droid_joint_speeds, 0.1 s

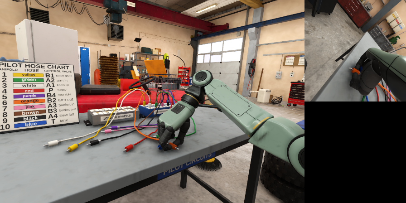R joints 13 -3 121 40 -107 -84, 441 43 848, 17 -2 -98, 12 99 0, 1, tips 22 41 127, 24 69 130, 8 54 75, -14 52 67. Torso joints 650. Camera 133 435 1100, 71 -68 -18, -69 -73 4

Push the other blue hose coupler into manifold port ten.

[0.00, 0.01, 0.02, 0.00, -0.02, 0.02, 1.00, 0.000, 0.000, 0.000, 0.001, -0.011, -0.008, 0.000, 0.000, 0.000, 0.000, 0.000, 0.000, 0.000]
